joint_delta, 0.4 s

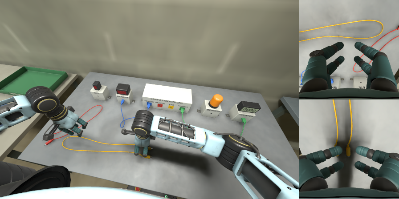R joints 49 4 -82 99 50 -97 85, 308 92 63, 0 4 -100, 100 7 0, 23, tips 19 -20 109, 19 20 109, -19 19 109, -19 -19 109. L joints 90 109 -105 137 78 -79 -61, 284 392 138, 0 0 -100, 0 100 0, 22, tips 19 19 131, 19 -19 131, -19 -19 131, -19 20 131. Torso joints 793. Base. Head 12 50. Camera 128 25 638, 62 12 -77, 20 -98 1

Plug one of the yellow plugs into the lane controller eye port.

R501494499494500500500499t500500500i500500500m500500500r500500500 L499502499495501503493499t500500500i500500500m500500500r500500500 B500501500 E499500
